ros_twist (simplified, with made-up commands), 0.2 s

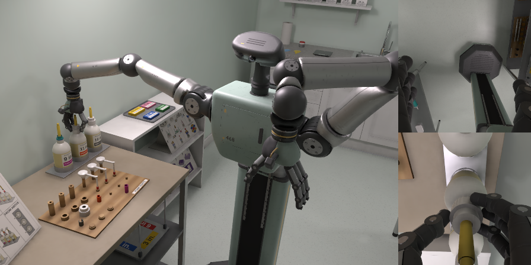R 201 -853 176, 1 1 -100, 25 -97 0, 39, tips 0 -27 145, 23 16 144, 0 30 147, -23 19 145. L 425 233 420, 0 0 -100, 0 -100 0, 126, tips 0 76 145, 23 -74 147, 0 -74 147, -23 -74 147. Base. Camera 1174 481 940, -75 -49 -44, -56 82 5

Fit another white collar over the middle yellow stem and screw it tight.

right_twist: {linear: {x: -0.002, y: 0.000, z: 0.000}, angular: {x: 0.00, y: 0.00, z: 1.19}}
right_gripper: {position: 0.039}
right_thumb: {thumb_x: 0.000, thumb_y: -0.008, thumb_z: 0.002}
right_index: {index_x: 0.000, index_y: 0.009, index_z: 0.001}
right_middle: {middle_x: 0.000, middle_y: 0.009, middle_z: 0.001}
right_ring: {ring_x: 0.000, ring_y: 0.007, ring_z: 0.001}
left_twist: {linear: {x: -0.002, y: 0.000, z: 0.001}, angular: {x: 0.00, y: 0.00, z: 0.00}}
left_gripper: {position: 0.126}
left_thumb: {thumb_x: 0.000, thumb_y: 0.000, thumb_z: 0.000}
left_index: {index_x: 0.000, index_y: 0.000, index_z: 0.000}
left_middle: {middle_x: 0.000, middle_y: 0.000, middle_z: 0.000}
left_ring: {ring_x: 0.000, ring_y: 0.000, ring_z: 0.000}
cmd_vel: {linear: {x: 0.000, y: 0.000}, angular: {z: 0.00}}
